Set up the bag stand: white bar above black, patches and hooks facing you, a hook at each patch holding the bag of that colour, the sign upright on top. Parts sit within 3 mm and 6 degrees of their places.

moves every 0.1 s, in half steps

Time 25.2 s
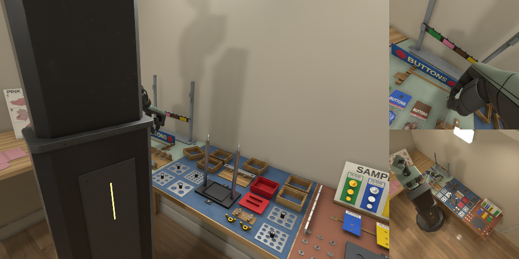C521 R450607526500600500570500572000t519543648i522569650m508553577r487550568e412556417

R496450587m500501499r500501499
R495454588
R496458591
R498462592
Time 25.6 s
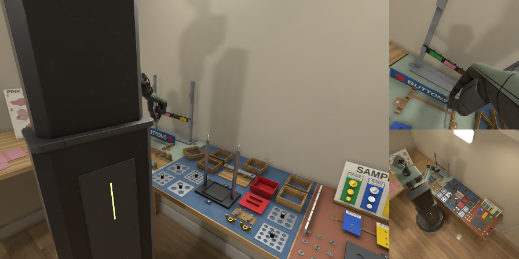C521 R449598543500600500570501572000t519543648i522569650m508554576r486551567e415551438

R497466594500500500500
R497470594
R498474595500500500500
R498480592499500502500t503513497
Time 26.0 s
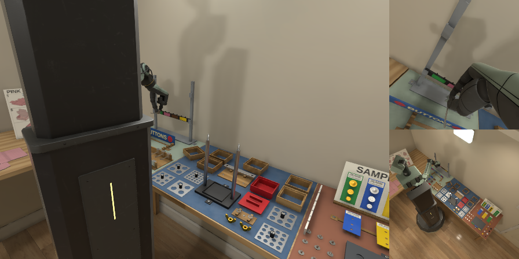C521 R448590567499600498570502571000t519543648i522569650m508554576r486551567e418541459

R498486588
R498494570
R500500546
R501502523
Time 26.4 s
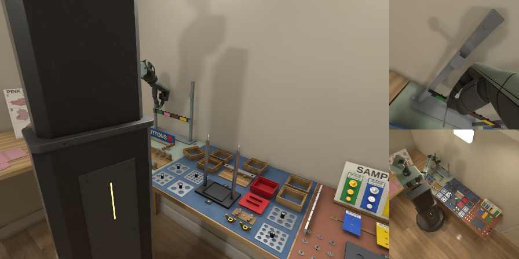C521 R448589582499600497570503571000t520543649i522569650m508554576r486551567e419528474

R500500504502500501500
hold
R501500498
hold
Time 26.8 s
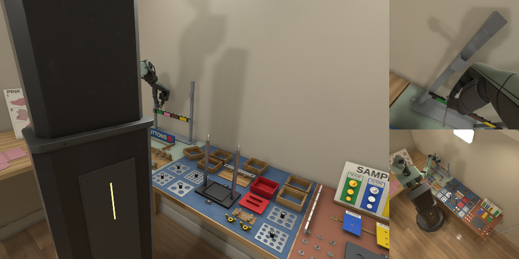C521 R448589584498600498570503571000t520543649i522569650m508554576r486551567e419528475

R501510503
R501520503
R500524500500498500500
R500524500
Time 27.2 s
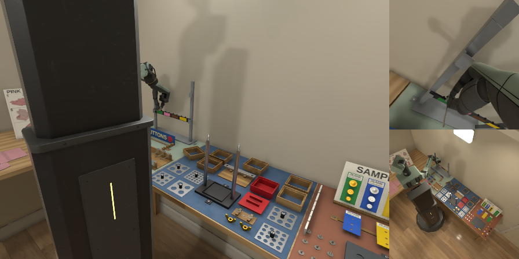C521 R448592584498600498569503572000t520543649i522569650m508554576r486551567e419527475

R500524500
R500520500
R500512500
hold
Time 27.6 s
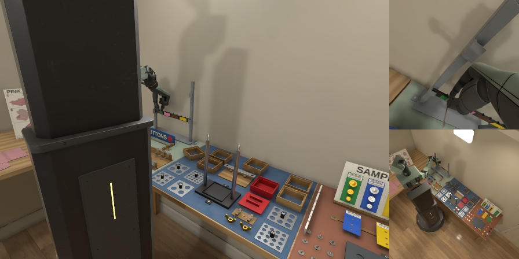C521 R448596584498600498569503572000t520543649i522569650m508554576r486551567e419527476

hold
Rt501507498i501493498
Rt500501500i500499500
Rt500499500i500501500
hold
Rt500499500i500501500
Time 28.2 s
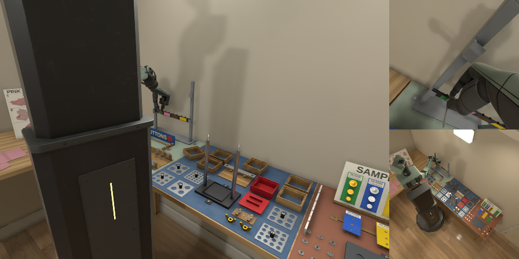C521 R448596584498600498569503572002t519541649i522571650m508554576r486551567e419527476

Ri500501500
Rt500496500i499505500
Rt500494499i499505500m500498504r500498505
Rt500494499m500499504r500497508
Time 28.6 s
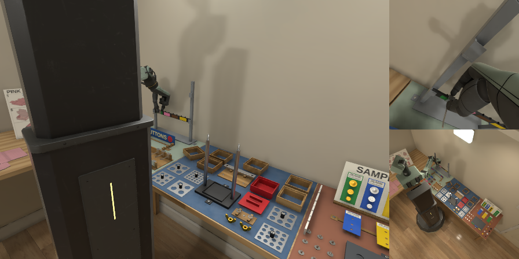C521 R448596584498600498569503572008t519538649i521574650m508554577r487551568e419527476

Rt500498500m500499509r500498509
R500492500m500500505r500499507
R500476500t500502500
R503466495m499500503r500500502
